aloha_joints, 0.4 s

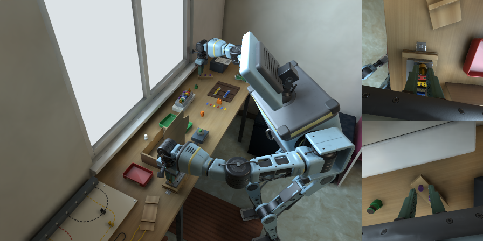R joints 107 93 -95 40 105 -78 -13, 234 -851 832, 0 -1 -100, -66 -75 0, 25. L joints 115 2 -88 47 86 -88 87, 637 35 842, -2 0 -100, 66 -75 -1, 17. Torso joints 366. Base. Camera 756 835 1941, -16 -73 -67, -97 22 -1
[2.000, 0.028, -1.542, 0.819, 1.495, -1.539, 1.511, 0.15, 1.863, 1.626, -1.661, 0.698, 1.828, -1.367, -0.235, 0.23, 0.366, 0.000, 0.000, 0.000]

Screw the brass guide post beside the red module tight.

[2.006, 0.031, -1.557, 0.828, 1.506, -1.528, 0.615, 0.00, 1.863, 1.625, -1.661, 0.696, 1.829, -1.367, -0.236, 0.23, 0.366, 0.000, 0.000, 0.000]
